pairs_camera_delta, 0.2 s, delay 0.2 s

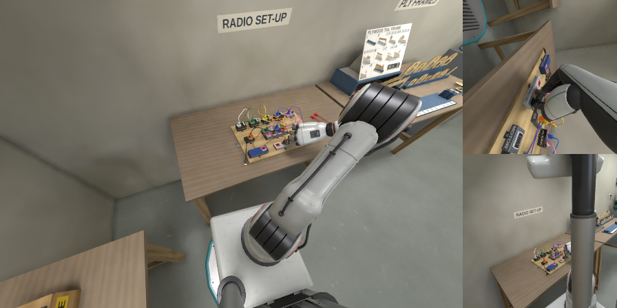R 343 -84 879, -23 -7 97, -95 25 -21, 0, tips 21 53 176, 22 84 178, 10 64 89, -15 61 79, -31 59 72. Base. Camera 715, 0 -59 -81

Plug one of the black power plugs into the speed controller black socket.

position x=+0 y=-1 z=-1 rotation rx=-0.2 ry=+0.4 rz=+0.0 thumb thumb_x=+3 thumb_y=+17 thumb_z=-6 index index_x=+4 index_y=-22 index_z=-8 middle middle_x=+0 middle_y=+0 middle_z=+0 ring ring_x=+0 ring_y=+0 ring_z=-1 little little_x=+0 little_y=+0 little_z=-1 | base forward=+0 left=+0 turn_left=+0.0
